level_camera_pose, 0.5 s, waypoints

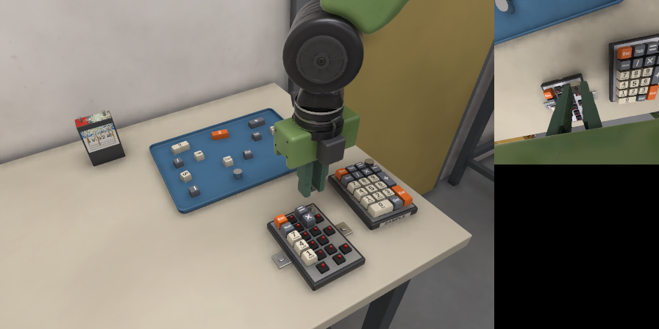R 81 403 401, 0 100 0, 90 0 44, 15. Base. Camera 452, -3 65 76, 100 5 0
R520601350500600500590500544015 B500500500

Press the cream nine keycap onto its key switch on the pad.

R521603337500600500589500546000
